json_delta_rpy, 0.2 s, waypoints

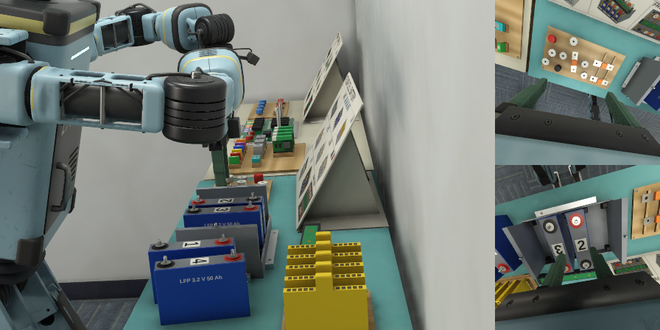R 375 -1 157, 1 -1 -100, 10 100 0, 46. L 375 334 204, 0 0 -100, 0 -100 0, 110. Base. Camera 440 -1474 572, -1 97 -26, 100 -1 -9

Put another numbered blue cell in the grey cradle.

{"right": {"position": {"x": -5.8, "y": -44.6, "z": 18.9}, "rotation": {"roll": 0.0, "pitch": 0.4, "yaw": -0.6}, "grip": 0.51}, "left": {"position": {"x": -0.3, "y": -0.8, "z": 0.8}, "rotation": {"roll": -0.3, "pitch": -0.2, "yaw": 0.2}}, "base": {"forward": 0.2, "left": -0.1, "turn_left": 0.0}}
